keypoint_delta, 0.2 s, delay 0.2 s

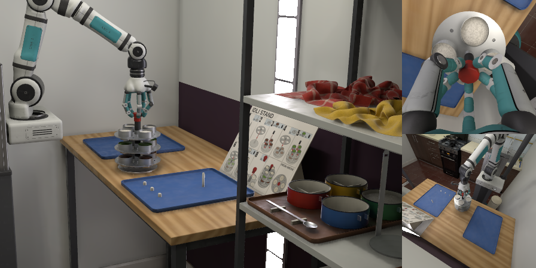R -247 475 2243, 0 100 0, -100 0 7, 35, tips 0 -24 147, 23 -7 147, 14 21 147, -16 21 147, -25 -8 147. Base. Camera 707, 0 24 97, 100 -2 0

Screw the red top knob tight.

R500500500476501483524501518t500508496i490503494m494491495r508489494l512504495 B500500500
